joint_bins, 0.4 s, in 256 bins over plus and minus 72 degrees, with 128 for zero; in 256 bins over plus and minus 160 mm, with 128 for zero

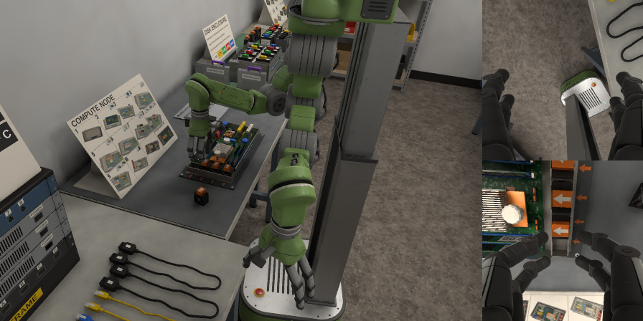R joints -36 0 27 89 115 154 69, 406 44 92, 1 2 -100, 14 99 2, 33, tips 18 -24 147, 18 25 147, -18 25 146, -18 -25 146. L joints 85 -15 76 55 68 -157 127, 115 607 179, 0 0 -100, 81 -58 0, 126, tips 18 74 147, 18 -74 147, -18 -74 147, -18 74 147. Torso joints 757. Base. Camera 157 1145 863, 8 -81 -58, -99 -12 4

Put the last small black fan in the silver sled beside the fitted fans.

122 129 134 118 133 121 86 68 128 128 128 128 128 128 128 128 128 128 128 128 128 128 128 128 128 128 128 255 128 128 128 128 128 128 128 128 128 128 128 128 128 128 128 128
